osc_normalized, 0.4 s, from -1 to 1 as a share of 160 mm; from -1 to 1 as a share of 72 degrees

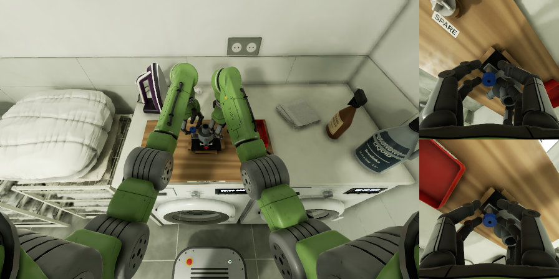R 587 -54 128, 0 0 -100, -67 74 0, 27, tips 18 -22 147, 18 22 147, -18 22 146, -18 -22 147. L 608 82 128, 0 0 -100, 67 -74 0, 28, tips 18 22 146, 18 -22 147, -18 -22 147, -18 22 147. Base. Head 0 54. Camera 108 0 737, 58 0 -82, 0 -100 0

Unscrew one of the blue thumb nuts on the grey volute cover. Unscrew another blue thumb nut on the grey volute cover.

[0.051, -0.027, 0.003, 0.001, -0.003, 0.403, 0.80, 0.000, 0.032, -0.016, 0.000, -0.044, -0.019, 0.000, -0.046, -0.017, 0.000, 0.052, -0.023, -0.046, 0.029, 0.001, 0.000, -0.002, 0.403, 0.79, 0.000, -0.029, -0.013, 0.000, 0.051, -0.019, 0.000, 0.050, -0.023, 0.000, -0.049, -0.022, 0.000, 0.000, 0.000, 0.000, 0.000]
